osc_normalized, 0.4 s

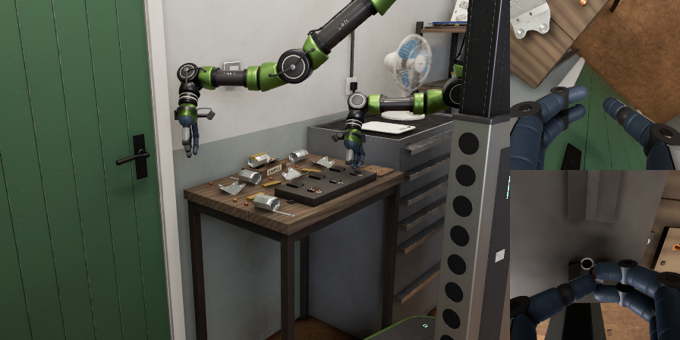R 355 79 49, -4 -12 -99, 38 -92 9, 0, tips 0 -8 129, 12 8 131, -12 5 130. L 494 680 183, 0 0 -100, -77 64 0, 17, tips 0 17 146, 12 -17 147, -12 -17 147. Base. Camera -891 1354 558, 80 -53 -28, -56 -83 -2

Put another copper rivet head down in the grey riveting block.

[-0.005, 0.013, -0.030, 0.000, 0.000, 0.000, 1.00, 0.000, 0.000, 0.000, 0.000, 0.000, 0.000, 0.000, 0.000, 0.000, 0.000, 0.000, 0.000, 0.000, 0.000, 0.000, 0.72, 0.000, 0.000, 0.000, 0.000, 0.000, 0.000, 0.000, 0.000, 0.000, 0.000, 0.000, 0.000]
